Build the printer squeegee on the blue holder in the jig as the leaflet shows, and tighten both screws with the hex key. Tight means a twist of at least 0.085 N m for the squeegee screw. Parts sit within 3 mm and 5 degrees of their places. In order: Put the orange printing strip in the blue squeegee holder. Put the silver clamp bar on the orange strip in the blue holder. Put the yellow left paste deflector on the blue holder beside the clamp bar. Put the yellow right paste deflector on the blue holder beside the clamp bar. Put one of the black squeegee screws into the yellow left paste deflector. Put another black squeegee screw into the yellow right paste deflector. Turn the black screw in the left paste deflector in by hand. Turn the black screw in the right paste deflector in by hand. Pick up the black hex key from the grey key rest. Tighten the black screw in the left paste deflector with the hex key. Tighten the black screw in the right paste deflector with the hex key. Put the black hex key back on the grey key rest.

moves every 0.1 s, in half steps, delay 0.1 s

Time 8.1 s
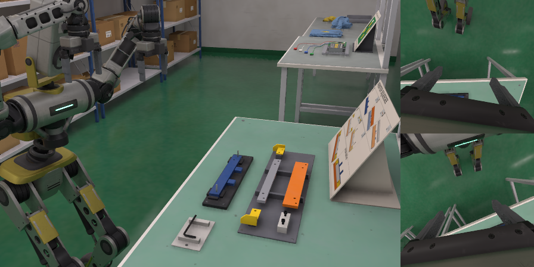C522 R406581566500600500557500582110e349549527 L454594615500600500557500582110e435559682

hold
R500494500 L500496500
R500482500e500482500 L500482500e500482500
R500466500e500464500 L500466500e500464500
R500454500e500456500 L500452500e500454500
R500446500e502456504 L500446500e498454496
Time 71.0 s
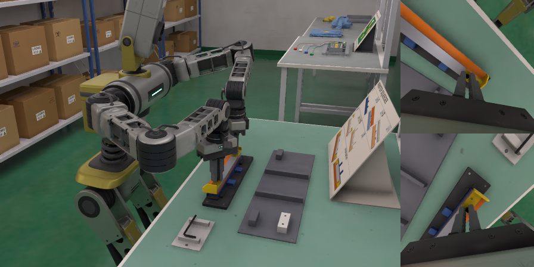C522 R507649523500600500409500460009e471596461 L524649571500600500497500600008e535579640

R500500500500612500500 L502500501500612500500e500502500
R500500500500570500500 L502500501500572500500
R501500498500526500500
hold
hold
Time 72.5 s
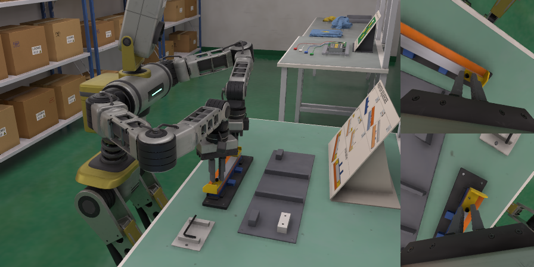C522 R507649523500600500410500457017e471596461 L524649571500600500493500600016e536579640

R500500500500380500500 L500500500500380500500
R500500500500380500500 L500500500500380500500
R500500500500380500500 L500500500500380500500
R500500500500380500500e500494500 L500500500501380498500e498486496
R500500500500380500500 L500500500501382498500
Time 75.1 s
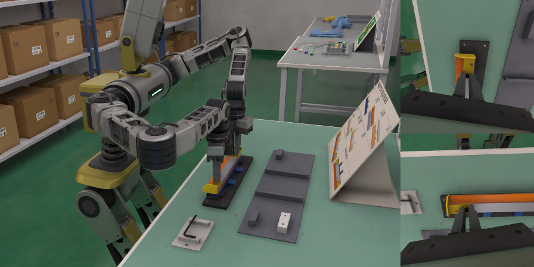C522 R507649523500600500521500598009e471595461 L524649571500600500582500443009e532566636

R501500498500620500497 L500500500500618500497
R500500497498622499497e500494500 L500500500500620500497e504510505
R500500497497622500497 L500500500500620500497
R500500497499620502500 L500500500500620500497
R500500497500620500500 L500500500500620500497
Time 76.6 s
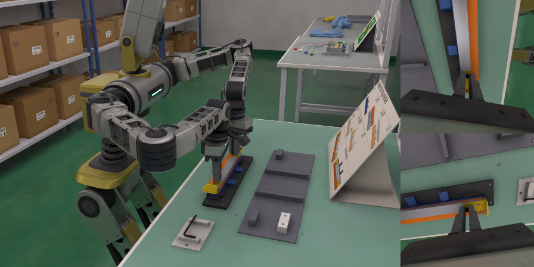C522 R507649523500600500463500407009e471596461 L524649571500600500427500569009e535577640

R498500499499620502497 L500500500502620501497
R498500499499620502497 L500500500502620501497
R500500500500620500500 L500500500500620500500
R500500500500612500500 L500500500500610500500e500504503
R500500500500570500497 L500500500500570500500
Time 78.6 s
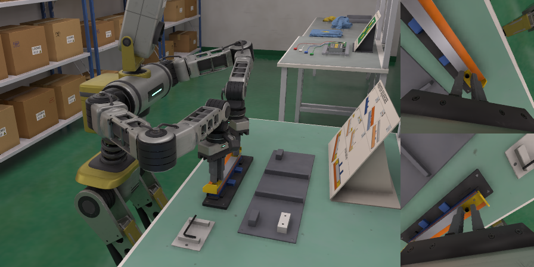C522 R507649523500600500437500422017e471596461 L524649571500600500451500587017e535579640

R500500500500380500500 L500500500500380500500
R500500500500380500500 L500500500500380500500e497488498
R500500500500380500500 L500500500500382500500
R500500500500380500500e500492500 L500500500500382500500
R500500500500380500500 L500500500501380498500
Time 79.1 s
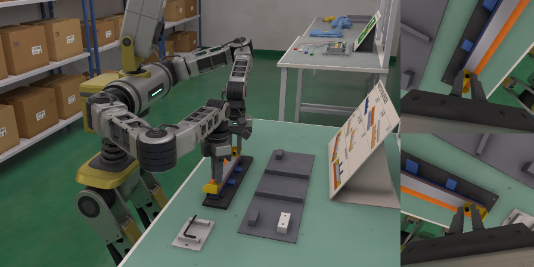C522 R507649523500600500542500409017e471596461 L524649571499600500400499496017e535575639

R500500500500380500500 L500500500501380498500
R500500500502380501500 L500500500500380500500e497486498
R500500500502380501500 L500500500498380499500
R500500500500382500500 L500500500500382500500
R500500500500382500500 L500500500500382500500e495482494
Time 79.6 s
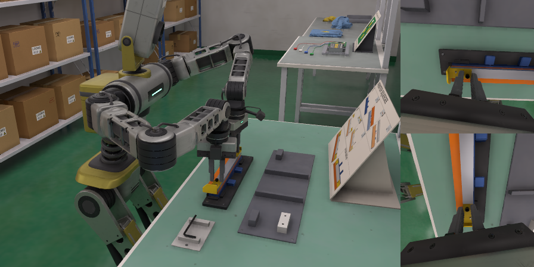C522 R507649523500600500600500497017e471595461 L524650571500600500459500409017e534572638

R500500500500380500500 L500500500500380500500
R500500500500380500500 L500500500500380500500
R500500500500380500500e500492500 L500500500500380500500
R500500500500380500500 L500500500500380500500
R500500500500388500500 L500500500500390500500e494480491
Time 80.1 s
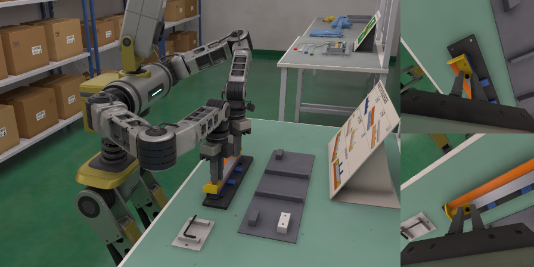C522 R507649523500600500548500588017e471595461 L524650571500600500564500423017e533568637

R500500500500430500500 L500498500502430501500
R500500500500474500490 L500500500502474501490
L500500500500496500500
L500500500
hold
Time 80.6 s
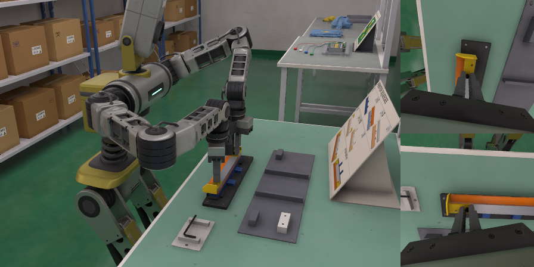C522 R507649523500600500507500600009e471595461 L524649571500600500590500456009e532566636

R501500498500508500497 L500500500500508500500
R501500498500550500500 L500500500500550500497
R501500498500594500497 L500500500500594500497
R501500498499616502497 L500500500500616500497
R501500498500620500497 L500500500500620500497
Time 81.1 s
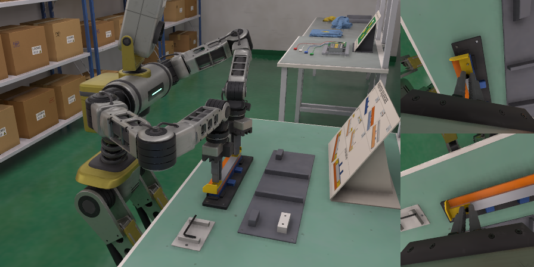C522 R507649523500600500550500587009e471595461 L524649571500600500560500420009e533567637

R498500499498620499497 L500500500500620500497e504514505
R498500499498620499497 L500500500500618500497
R498500499500620500497e500494500 L500500500500618500497
R498500499500622500497 L500500500500620500497
R498500499499622502497 L500500500500620500497e502506504
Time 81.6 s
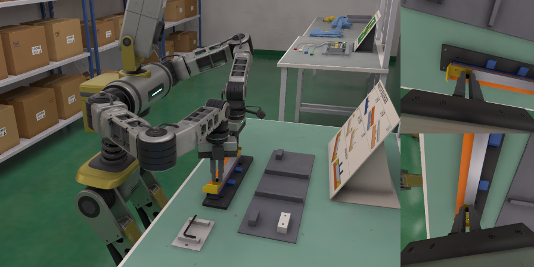C522 R507649523501600500600499494009e471595461 L524650571500600500456500410009e534572638

R498500499499620502497 L500500500500620500497
R498500499500620500497 L500500500500620500497
R498500499500620500500 L500500500500620500497
R498500499500620500500 L500500500500620500497e502510504
R498500499499620502500 L499500502500620500497
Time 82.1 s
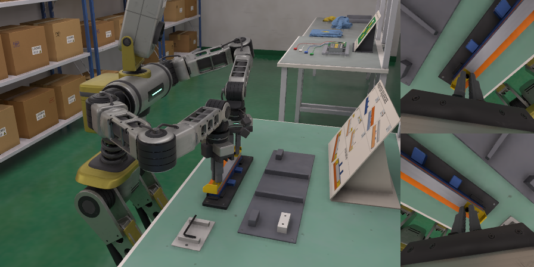C522 R507649523500600500539500408009e471596461 L524650571500600500400500499009e535575639

R498500499499618502500e502496501 L500500500500620500497
R498500499497618500500 L502500501502620501500
R498500499498620499500 L502500501502618501500
R498500499500620500497 L500500500500618500500e500508503
R498500499500620500497e500496500 L500500500500620500500
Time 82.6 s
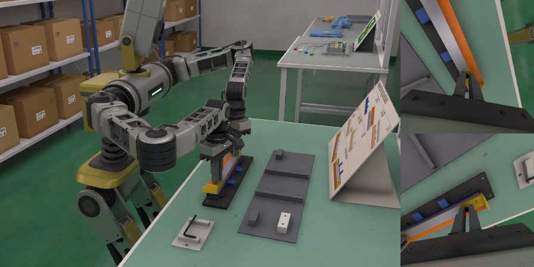C522 R507649523501600500435501424009e471596461 L524650571500600500454500589009e535578640

R498500499499620502497 L500500500500620500500
R498500499499620502497 L500500500500620500500
R498500499500612500497 L500500500500612500500e502508501
R498500499500570500497 L500500500500570500500
R498500499499526502497 L500500500500526500500
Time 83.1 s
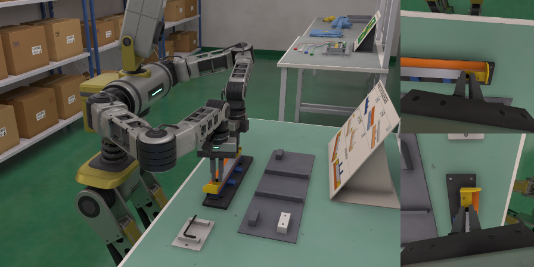C522 R507650523501600500402501518009e471596461 L524650571500600500554500584009e536580640

R498500499499504502497
R498500499500498500497
R498500499500498500497
R498500499499498502508 L500500500500500500510
L500500500500500500508
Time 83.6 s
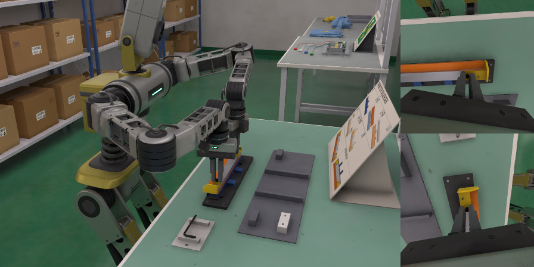C522 R507650523501600500403501523009e471596461 L524650571500600500558500581009e536581640

R500500500500500500500
hold
R500500500500492500500 L500500500500492500500
R500500500500450500500 L500500500500450500500
R500500500500406500500 L500500500500406500500e498490499
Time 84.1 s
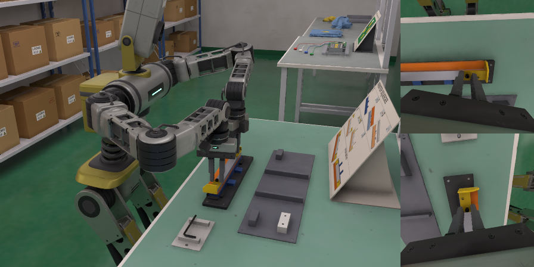C522 R507650523500600500401500517017e471596461 L524650571500600500553500585017e536581640

R500500500500384500500 L500500500500386500500
R500500500500380500500 L500500500500382500500
R500500500500380500500 L500500500500380500500e498490499
R500500500500380500500 L500500500500380500500
R500500500500380500500e500494500 L500498500500380500500
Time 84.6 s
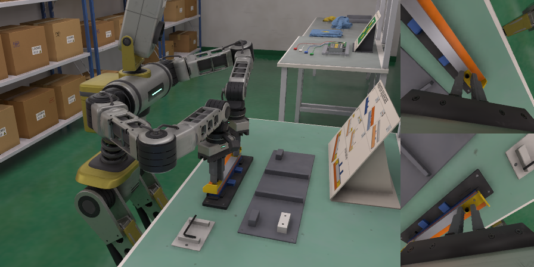C522 R507650523500600500438500422017e471596461 L524650571500600500452500588017e535578640

R500500500500380500500 L500500500500380500500
R500500500500380500500 L500500500500380500500e497486498
R500500500500380500500 L500500500500380500500
R500500500500382500500 L500498500500380500500
R500500500500382500500 L500500500500380500500
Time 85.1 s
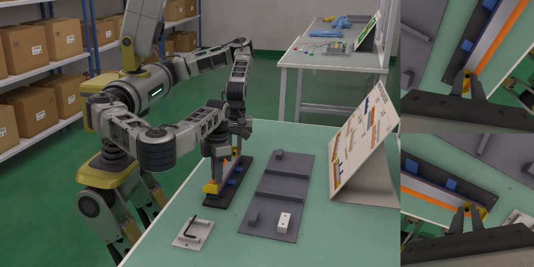C522 R507649523501600500542500409017e471596461 L524650571500600500400500496017e535576639

R500500500499380502500e500494500 L500500500500382500500e496484495
R500500500499380502500 L500500500500382500500
R500500500502380501500 L500498500501380498500
R500500500502380501500 L499500502501380498500
R500500500500380500500 L500500500500380500500e495484494
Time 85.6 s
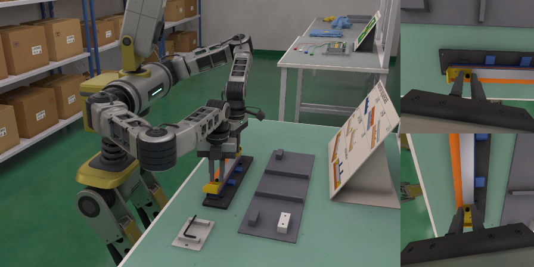C522 R507650523500600500600500497017e471596461 L524649571500600500459500409017e534572638

R500500500500380500500 L500500500500380500500
R500500500500380500500e500492500 L500500500500380500500
R500500500500382500500 L500500500500382500500
R500500500500380500500 L500500500500382500500e495480494
R500500500500388500500 L500498500500388500500
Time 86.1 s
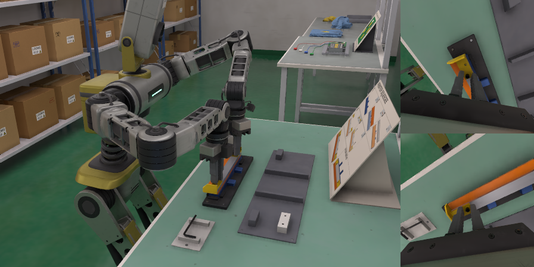C522 R507650523500600500548500588017e471595461 L524650571500600500563500422017e533569637

R500500500500430500500 L500500500500428500500
R500500500500474500490 L500500500500474500490
hold
hold
hold
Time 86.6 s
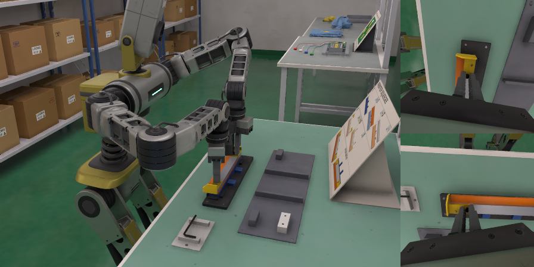C522 R507650523500600500506500600009e471595461 L524649571500600500590500456009e532566636

R500500500500508500497 L500500500500508500497
R500500500500550500500 L500500500500548500500
R501500498500594500500 L500500500500594500500
R501500498500616500500 L500500500500616500500
R501500498500620500500 L500500500500620500500e503512502
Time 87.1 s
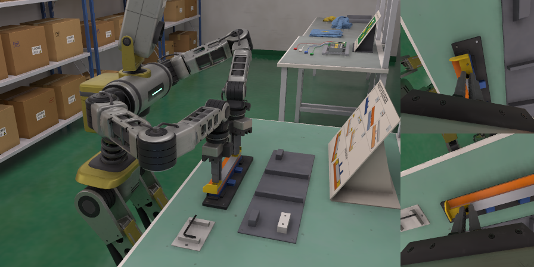C522 R507650523500600500550500586009e471595461 L524649571500600500560500420008e533568637

R500500497500620500500 L500500500500620500500
R500500497500620500500e498496499 L500500500500620500500
R500500497499620502500 L500500500500620500500
R500500497499620502500 L499500502500618500500
R500500497498620499500 L499500502500618500500
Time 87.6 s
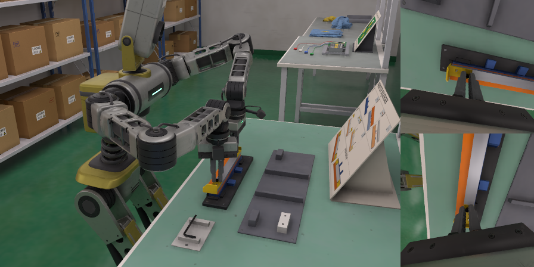C522 R507650524500600501600500493009e471596461 L524649571500600500456500410008e534572638

R500500497498620499500e500496500 L499500502500620500500e502510501
R500500497499620502500 L499502502502620501500
R497500498499620502500 L500502503502620501500
R497500498497618500500 L500502503500620500500
R498500499497618500500 L502502501500620500500e502508501
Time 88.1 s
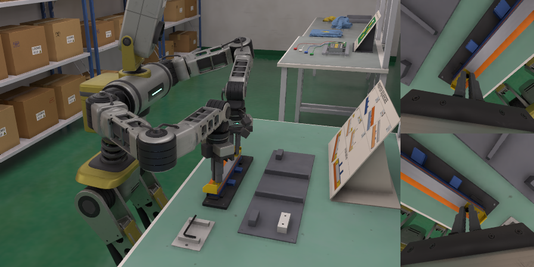C522 R507650524500600500539500408009e471596461 L524649570500600500400500500008e535575639

R500500497500620500500 L502502501500620500500
R498500499500620500500e500494500 L502502501500618500500
R498500499499620502500 L502502501500618500500e502508501
R498500499499620502500 L502502501500620500500
R498500499500620500500 L502502501501620498500
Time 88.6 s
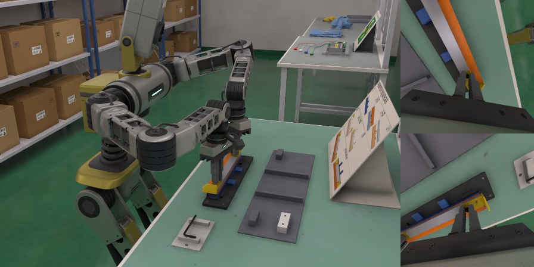C522 R507650523500600500435500424009e471595461 L524649571499600500455500589008e535578640

R498500499500620500500 L502502501500620500500
R500500500499620502500 L502502501500620500500e500504500
R500500500499610502500 L502502501500612500500
R500500500500570500500 L502502501500570500500
R500500500500526500500 L500502500500526500500
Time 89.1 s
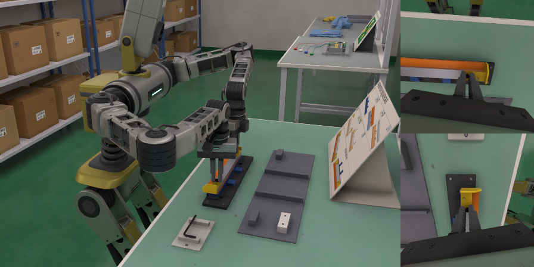C522 R507650523500600500402500518009e471596461 L524650571500600500554500584008e536580640

hold
hold
R500500500500500500508 L501502498500498500509
hold
R500500500500492500500 L500500500500492500500
